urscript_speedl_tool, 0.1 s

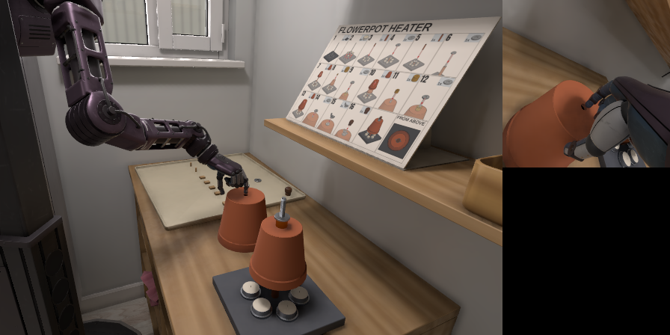R -31 389 802, 17 99 -3, 97 -17 -17, 38, tips 12 5 105, 12 74 105, 5 37 62, -9 34 55, -18 33 50. Base. Camera 1319, 2 37 93, 100 -5 0

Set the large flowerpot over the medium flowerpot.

speedl(in_tool([0.006, -0.019, 0.007, -0.07, -0.01, -0.09]), a=5)
rq_move(135)
set_thumb([0.000, 0.000, 0.000])
set_index([0.000, 0.000, 0.000])
set_middle([0.000, 0.000, 0.000])
set_ring([0.000, 0.000, 0.000])
set_little([0.000, 0.000, 0.000])
set_base([0.000, 0.000, 0.00])
